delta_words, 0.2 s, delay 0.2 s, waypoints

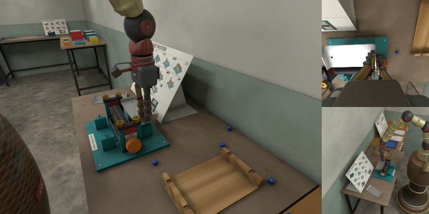R -59 320 516, -1 100 1, 45 2 -89, 2. Base. Camera 433, -2 49 87, 100 3 0

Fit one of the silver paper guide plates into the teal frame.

R right 1 down 8 away 1 tipaway 0 close 2 B500500500
